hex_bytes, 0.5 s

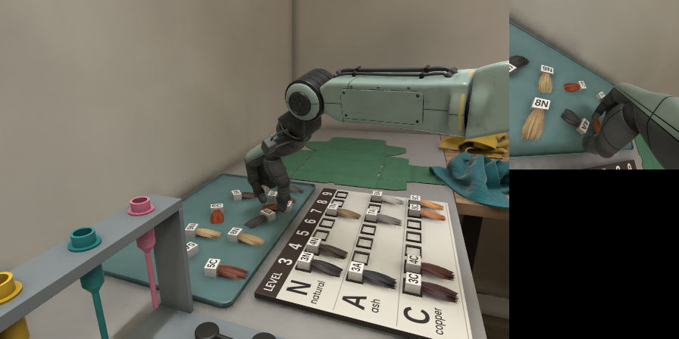R 26 301 688, 12 99 9, -63 0 78, 23, tips 19 27 148, 20 85 150, 8 52 89, -14 49 79. Base. Camera 1149, -1 32 95, 100 3 0

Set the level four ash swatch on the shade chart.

86A8378E9800800800E157FE86780080F7A6801800800800800800800800800800
